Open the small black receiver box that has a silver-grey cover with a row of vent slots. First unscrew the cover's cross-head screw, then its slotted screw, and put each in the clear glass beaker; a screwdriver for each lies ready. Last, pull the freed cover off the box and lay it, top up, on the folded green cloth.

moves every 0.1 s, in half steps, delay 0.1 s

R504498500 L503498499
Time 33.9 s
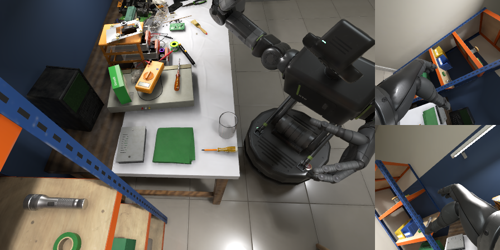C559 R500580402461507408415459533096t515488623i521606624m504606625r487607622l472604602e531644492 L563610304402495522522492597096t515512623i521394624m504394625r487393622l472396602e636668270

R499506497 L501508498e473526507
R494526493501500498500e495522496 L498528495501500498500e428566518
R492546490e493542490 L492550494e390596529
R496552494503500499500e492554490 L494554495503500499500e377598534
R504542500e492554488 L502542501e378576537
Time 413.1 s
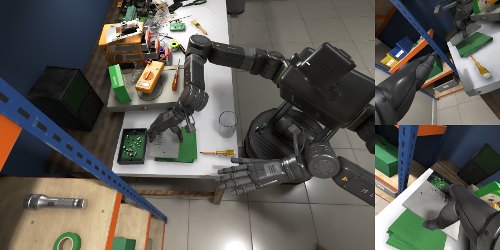C559 R469680346497599486400496495096t525497624i519613621m502605625r486605621l472605602e502648433 L535669304469595498595531508030t555396574i527356597m504346601r482355598l461379588e641647269

R523528502t497546496 Ll499498497
R520526500
R513520500
R509516500
R504512502
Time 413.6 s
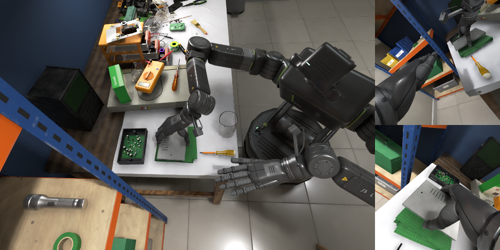C559 R474687346497599485400496495096t525497624i518612621m502605625r486605621l472605602e501650434 L535668304469595498595531508030t555396574i527356597m504346601r482355598l460379588e641647269

hold
R502514501t497545497i500478507r501493502
hold
hold
R503506499
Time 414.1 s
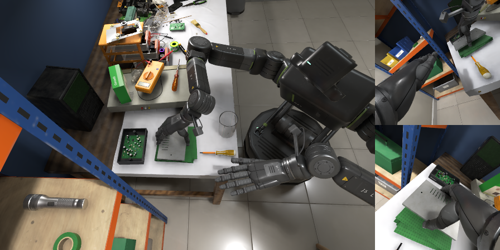C559 R474687347497599484400496495096t526497624i518614621m502605625r486605621l472605602e501651435 L535669304469595498595531508030t555396574i527356597m504346601r482355598l460379588e641647269

R503502499t497535500i500483506m501488501r501495501
R503500499t499512501i500495502m500496500r500499500
Rt501500500i500501500m500501500r500501500l500501500
Rt500499500i500501499m501501500r500501500l500502499
Rt500499500i500501499m501502500r500502500l500502498
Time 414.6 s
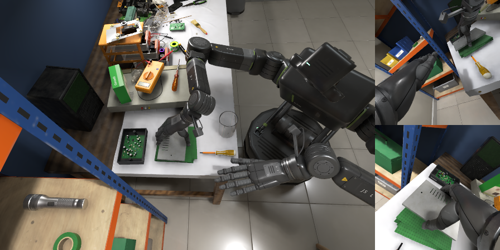C559 R474687346497599485400496495096t526494624i518616620m501607624r486607621l472606601e501651434 L535669304469595498595531508030t555396574i527356597m504346601r482355598l460379588e641647269

Ri500501499m501502500r500502500
Rt500499501i500503498m500503499r500503499l500503498
Rt500498500m500503498r500501499 Ll500501501
R502500501t499498500i499500500r500499500l499503498 Ll500498497
Ri500497502m500499500r500498501l500498501e501496498
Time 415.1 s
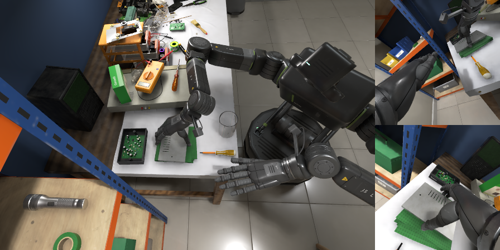C559 R474687346497599485400496495096t527492624i518618617m502611623r486609620l472609599e501651434 L535669304469595498595531508030t555396574i527356597m504346601r482355598l461380589e641647269

Rt496495499i501496503r500500501
R502500501499500502500t491492498i502494504m501497502r501500500l500498502
Rt489491496i502494502m501500500r501502499l500501500
Rt488493496i502495502m502500500
R502500501t490494496i501499500m502502499r501502499l500502499
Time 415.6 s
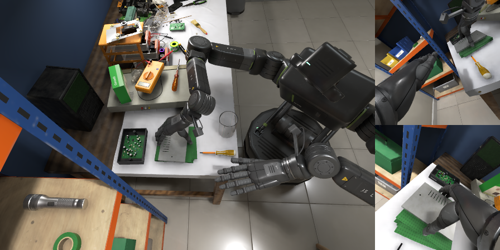C559 R474687346497599485400496495096t518484621i520610622m503609624r487609620l472607601e501650434 L535669304469595498595531508030t555396574i527356597m504346601r482355598l461379588e641647269

R502500501
Rt501498499i500502499m501504498r500503498l500503498
R502500501t504501500i501502498m500503498
Rt504500500i500503498m499503498r500504498l500504497
Rt501498498i500504497m499504497r500504497l500504497
